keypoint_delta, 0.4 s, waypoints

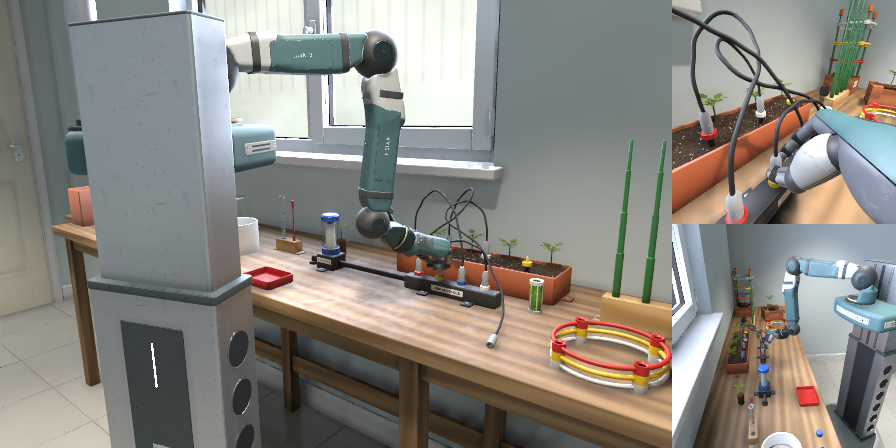R 246 386 1210, 29 76 57, 94 -11 -33, 2, tips 17 34 124, 17 57 125, 7 45 63. Base. Camera 459, -1 22 98, 100 2 0

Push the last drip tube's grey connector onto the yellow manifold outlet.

R500500501505500498496501501t500500500i500499500m500500500 B500500500
